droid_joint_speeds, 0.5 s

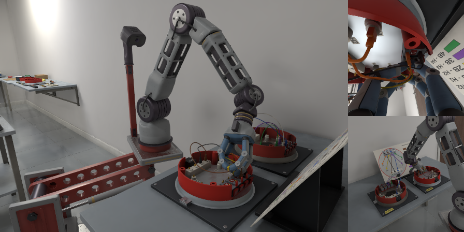R joints 62 24 119 -66 49 51, 398 -526 77, -54 -46 -71, 51 -85 16, 0, tips 18 -3 141, 18 9 149, -18 8 146, -18 -7 145. Torso joints 285. Base. Camera 23 -1037 414, 34 90 -27, 93 -36 -2

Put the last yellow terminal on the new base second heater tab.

[0.00, -0.03, -0.05, 0.11, 0.06, -0.17, 1.00, -0.001, -0.001, 0.002, 0.000, 0.000, 0.000, 0.000, 0.001, 0.002, 0.000, -0.001, 0.002, 0.000, 0.000, 0.000, 0.000]
